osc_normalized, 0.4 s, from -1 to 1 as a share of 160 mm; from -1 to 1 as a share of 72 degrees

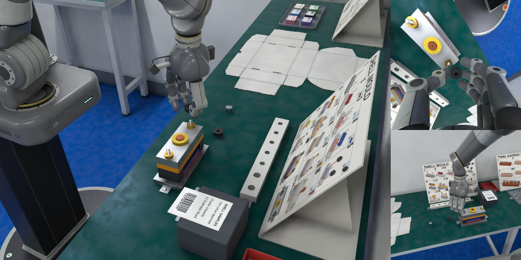R 465 151 140, -6 4 -100, -80 59 8, 23, tips 0 -24 176, 30 18 177, 0 23 178, -30 17 177. Camera 870 -525 670, -40 68 -61, 88 47 -5

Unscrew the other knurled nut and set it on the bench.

[-0.080, 0.150, 0.016, -0.003, 0.000, -0.525, 0.88, 0.000, 0.000, 0.000, 0.000, -0.009, 0.000, 0.000, 0.000, 0.000, 0.000, -0.009, 0.000]
